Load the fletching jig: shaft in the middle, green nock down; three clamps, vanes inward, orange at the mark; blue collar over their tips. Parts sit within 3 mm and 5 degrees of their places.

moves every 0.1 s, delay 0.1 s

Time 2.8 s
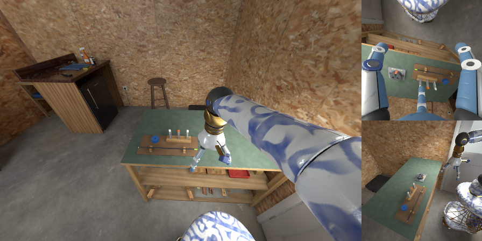C540 R524605323501600500405501532142t500418647i571541647m429541647e543535244

hold
B502501502
B509503508
B518505516
B527508524
B534510531
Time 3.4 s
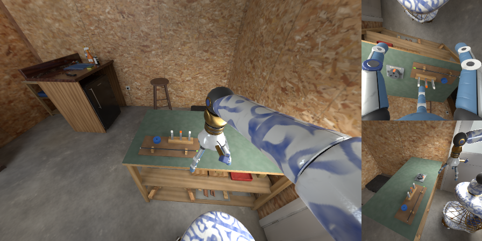C540 R524605323501600500405501532142t500418647i571541647m429541647e543535243

B539512536
B543513539
B545514541
B545515541
B543514539
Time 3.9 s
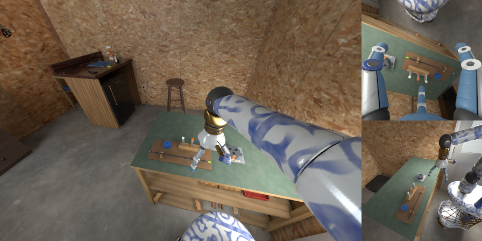C540 R524605323501600500405501532142t500418647i571541647m429541647e543535242

B539512535
B533510530
B525508523
B517505515
B508502507
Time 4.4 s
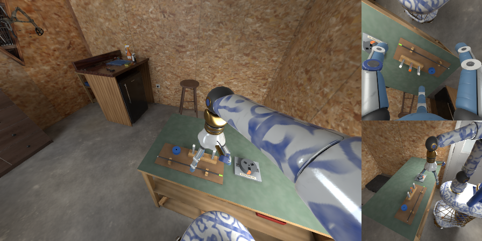C540 R524605323501600500405501532142t500418647i571541647m429541647e544535243

hold
hold
hold
hold
hold
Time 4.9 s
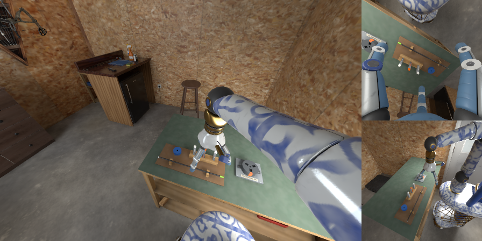C540 R524605323501600500405501532142t500418647i571541647m429541647e543535244

hold
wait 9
R499503502500503500500t500504500i496498500m504498500
R499508504500506500500t500510500i492495500m508495500
R498515507500511500500t500512500i490494500m510494500
R497520510500516500500t500510500i491495500m509495500
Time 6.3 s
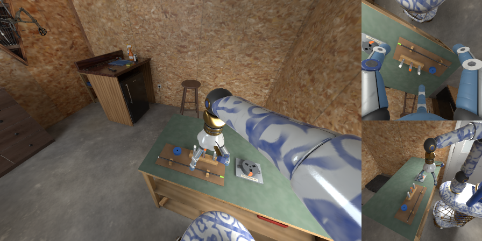C540 R524607324501600500407501538134t500425647i565537647m435537647e543535245

R496523512500518500500t500507500i491495500m509495500
R495525513500519500500t500506500i491495500m509495500
R495525513501520500500t500505500i491495500m509495500
R496525513501520500500t500506500i491495500m509495500
R496525512500520500500t500507500i491495500m509495500
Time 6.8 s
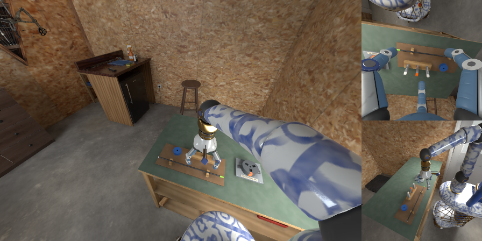C540 R521620330501600500426501567105t500437647i551530647m449530647e541535254

R496526512500520500500t500508500i491494500m509495500
R495526512501519500500t500508500i490494499m510494499
R495525512501519500500t500508499i490494495m510494495
R496524513501519500500t500508500i490494491m510494491
R496525513501520501500t500508500i489494487m510494487
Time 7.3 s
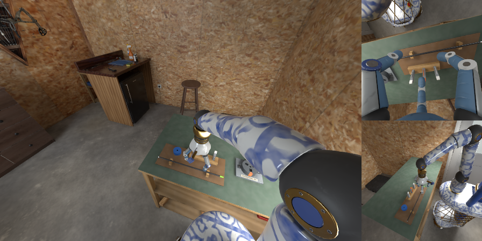C540 R519634337501600499454501589074t500449647i536521644m464521644e539536265

R496525513501520501500t500510495i490494490m510494490
R496525512500520500500t500512490i492496494m508495494
R496525513500520500500t500512488i497498498m504498498
R496525513501519500500t500512490i498499499m503499499
R496525512501519500500t500509496m501500500
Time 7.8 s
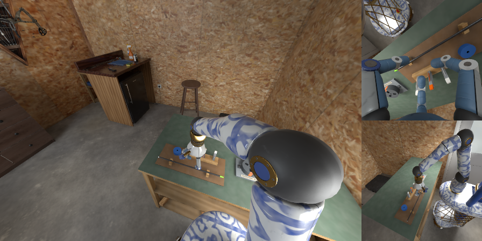C540 R517647344501600499489501599045t500466636i525514633m475514633e535540277

R496525512501519500500t500503502i493496497m507496497
R495526513500519500500t500493505i499500500m501499500
R495526512500519500500t500498499
R497527509501516500500t500502496
R498526507501511500500t500505496m498501501
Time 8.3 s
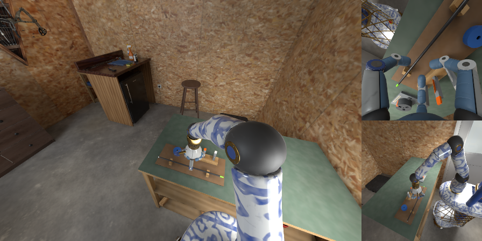C540 R514661350501600499524501597040t500468636i522513632m478513632e531546289

R499521504501506500500
R500515502t500502499
R500508499
Rt500501500
hold
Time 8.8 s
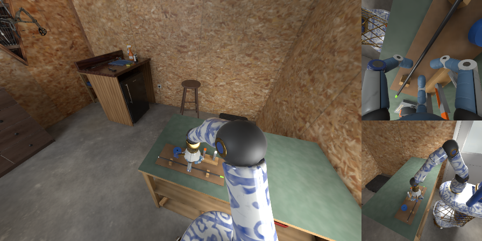C540 R514670351501600500532500595038t500472632i523514632m477513633e528550295

hold
R501503500t500505500i496497500m504497500
R501508501500500501500
R501513501m505497500
R501516501t500503500i496498500m505498500
R500514500t500503500i496498500m505498500
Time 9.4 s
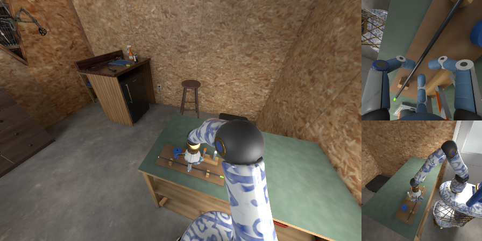C540 R514673352501600500531500595029t500477632i520511632m480511633e528552297

R500511500t500503500i496498500m505498500
Rt500503500i496498500m505497500
Rt500504500i496498500m505497500
Rt500504500i496498500m505497500
R500500500499500500500t500504500i496497500m505497500
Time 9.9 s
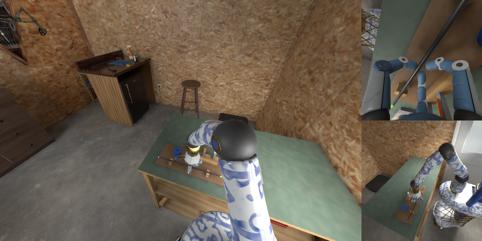C540 R514677352500600500531500595017t500482633i514509632m487508633e527554299

Rt500504500i496497500m505497500
Rt500500499i496497500m505497499
Ri496498500m505497499
Rt500499500i495498500m505497499
Ri495497500
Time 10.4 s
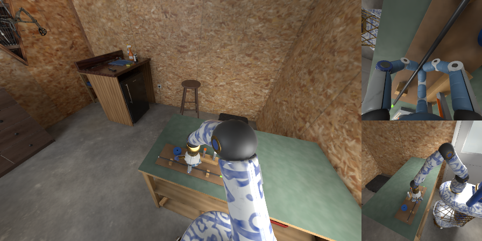C540 R514677352500600499531501595008t500484633i509505633m493505633e527554300

Ri495497500
Rt500505497i495497495m506496495
Rt500509495i491495491m511494490
Rt500512493i487493487m515492486
R500498500t500509495i490495491m511493490
R500493500t500505497i494496495m507495494
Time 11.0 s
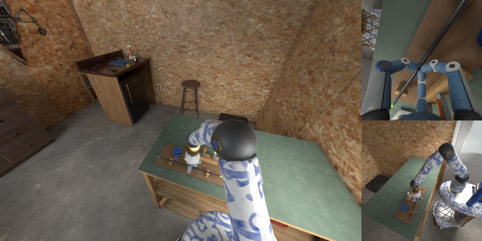C540 R514677352500600499531501595003t500485632i506504632m495503633e527554300

R500485500t500503498i497498497m505497496
R500479500
R500479499t500503498
R500483500
R500490500
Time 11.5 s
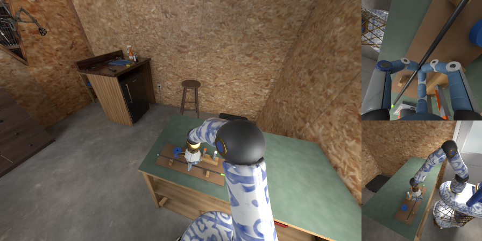C540 R514670352500600499531500595004t500485632i507504632m495504633e528550295

hold
hold
hold
R508496500502500502500
R517490500503501504500
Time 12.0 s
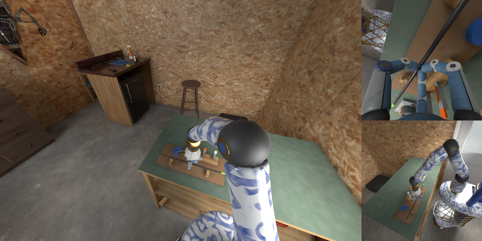C540 R514667352500600499531500595004t500484632i507504632m495504633e529550294

R530481500505503508500
R540475500507504510500
R548471499509505512500
R551470499510505514500
R552470499511505515500
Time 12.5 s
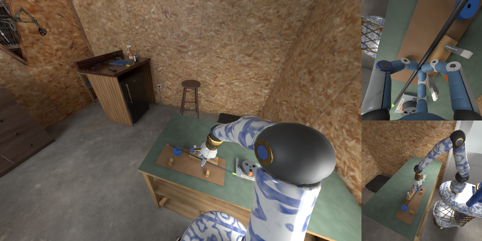C540 R533656352484598512538495592004t500484632i507504632m495504633e542542284

R551471498511505515500
R549472498511506515500
R547474499511506515500
R545476499511505515500
R543477499511505515500
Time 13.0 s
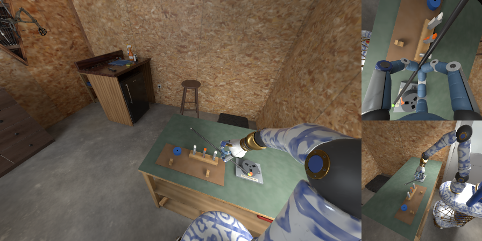C540 R558641352460585534550489586004t500484632i507504632m495504633e554539271

R542478498511506516500
R540480498511506516500
R537482498512506516500
R535483499512505516500
R534484499511505516500
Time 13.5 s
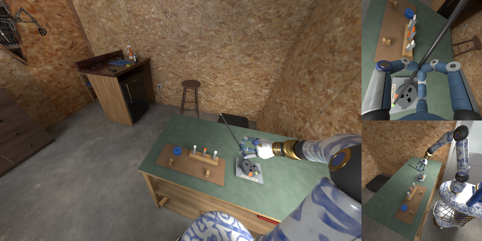C540 R578629351444562555562488577004t500484632i507504632m495504633e565541271

R532485499511505516500e525512509
R529487499511506516500
R527488500511506516500
R526489500511505516500
R525490500511505516500
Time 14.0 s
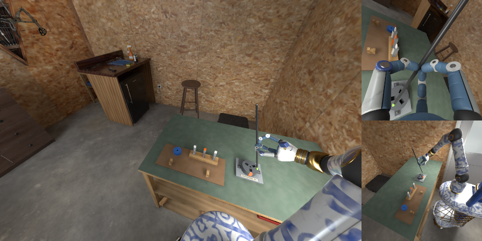C540 R594620351437532571573492568004t500484632i507504632m495504633e578547275

R523492500511506516500
R520495500510505515500
R515502501508504511500
R509509501506503507500
R504512500503502504500
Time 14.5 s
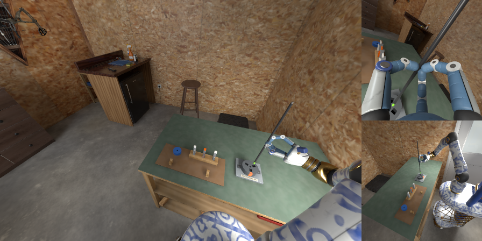C540 R605617352439504579580500561004t500484632i507504632m495504633e591556276

R501511500
R500507500
hold
hold
hold
R499501500
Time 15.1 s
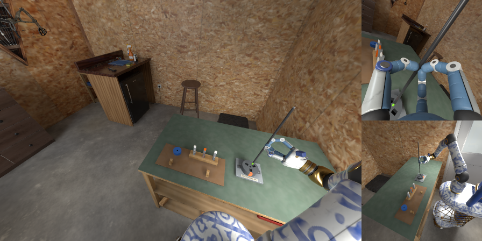C540 R606621352440501580580501560004t500484632i507504632m495504633e594559277

R498503499
R497506499
R497508499
R498508499
R499508499499500500500
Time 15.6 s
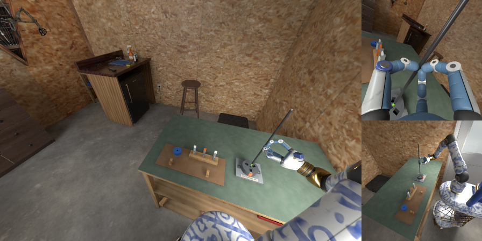C540 R605623352440501580580501560004t500484632i507504632m495504633e595560278

R500509500
R500509501498499500500
R501509504497500500500
R502509506496500501500
R502508507496500501500
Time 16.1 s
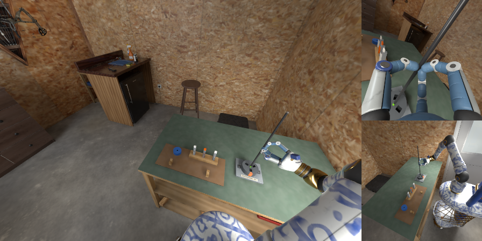C540 R604628352440503580580502560004t500484632i507504632m495504633e597562279

R503508507496500501500
R502506506496501501500
R501504504
R500501502499500501500
hold
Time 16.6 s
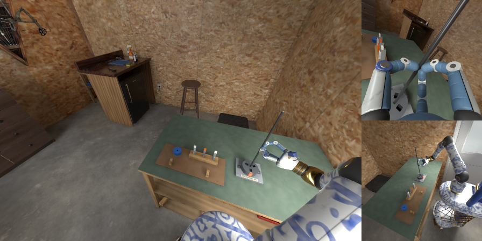C540 R605632355440507580580508559004t500485632i507504632m495504633e597564281

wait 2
Ri497498498m503497497
Rt500501499i501501499m497500498
Rt500498500i506504500m491504500
Ri508505500m490505500
Rt500497501i507504501m491504501
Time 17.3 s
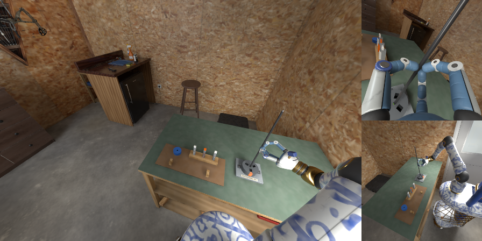C540 R605632355440507580580509560010t500484632i510506632m491506632e597564281

hold
Rt500499500m498501500
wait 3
Rt500498503i502501503m498501503
Rt500485511i514508511m486508511
Rt500465516i534519517m466520517
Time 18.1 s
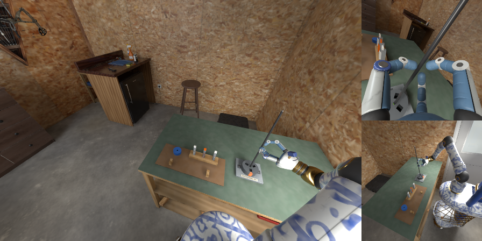C540 R605632355440507580580509560023t500480634i516510634m483510634e597564281

Rt500447512i548527512m452528512
Rt500456504i543525503m458525503
Rt500471498i526515497
Rt500486497
hold
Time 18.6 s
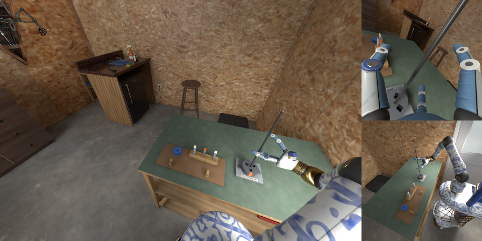C540 R605632355440507580580509560142t500422648i569540648m431540647e597564281

hold
R504499495t500510500i496498500m504497500
R507499489t500514500i491495500m509494500
R511499480499500499500t500512500i490495500m510494500
R512498473497500498500t500508499i491495499m509495499
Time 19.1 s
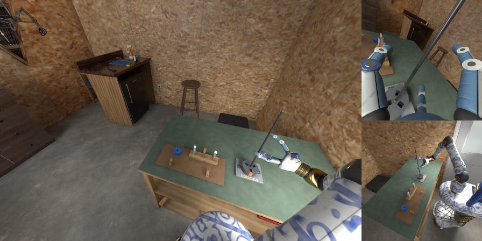C540 R607631353440507580580509559135t500427647i566538647m434538647e598564280

R506497467492500497500t500505499i492495499m509495499
R496497465488500496500t500505500i491495500m509495500
R486497469484500494500t500505500i490494500m510494500
R481498475482500493500t500506500i490494500m511494500
R478499482481500493500t500507500i490494500m510494500
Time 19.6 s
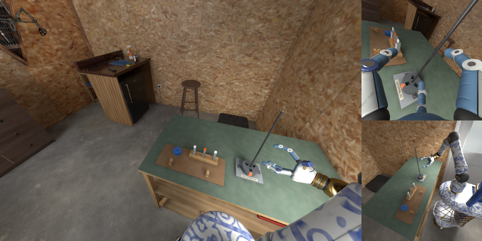C540 R606631336442527577581514556102t500438646i550529647m450529647e592555273

R477500489481501493500t500508500i490494500m510494500
R476501496480501493500t500508500i490494500m510494500
R475502501480500493500t500508500i490494500m510494500
R475502506481500493500t500508500i490494500m510494500
R475502511481500493500t500510500i489494500m510494500
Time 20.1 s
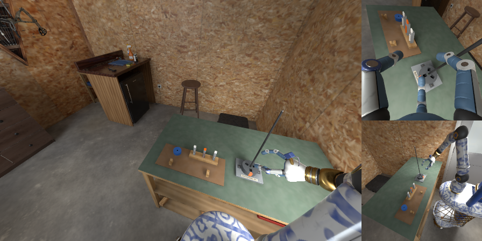C540 R594632332449559563584522549072t500450646i536521647m465520647e572543268

R474503514481500493500t500512500i495497500m504497500
R474504517481501493500t500512500i495497500m505498500
R474504519481501493500t500512500m503499500
R474504521481501493500t500501500i495497499m505497499
R474505523481501493500t500506498i488493496m511493496
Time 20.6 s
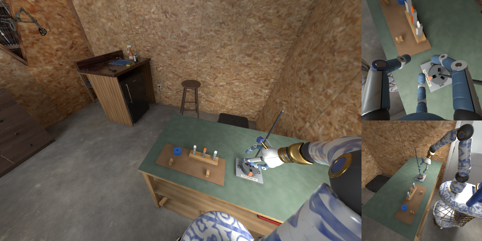C540 R581635339459583538588526540047t500467646i527515647m473516647e559539268

R474505524481501493500t500503500i499500500m500499500
R474506525481501493500t500507499i495497499m505497499
R474506525482501493500t500501501i506503502m495503502
R474506524482501493500
R475506524481501493500
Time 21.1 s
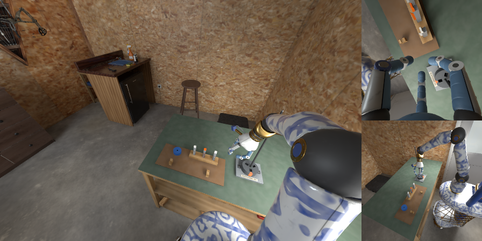C540 R568638351471595508592526530038t500471646i522513646m478513646e555541279

R476507524481501493500
R476507523482501493500
R477507521482501493500
R478508520482501493500
R482513517485501495500
